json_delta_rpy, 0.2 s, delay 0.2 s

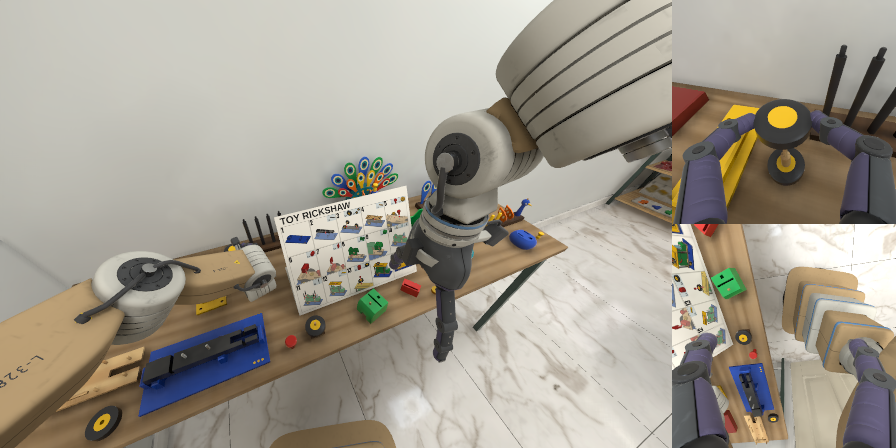R 268 -152 1090, 0 1 -100, -100 -9 0, 126, tips 0 -74 146, 0 74 147. L 621 250 871, 80 49 -33, 52 -85 0, 48, tips 0 32 145, 0 -33 146. Base. Head -7 41. Camera 104 -11 1402, 75 -9 -66, -12 -99 0

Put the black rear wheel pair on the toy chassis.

{"left": {"position": {"x": -1.2, "y": 1.5, "z": 0.2}, "grip": 0.27}}
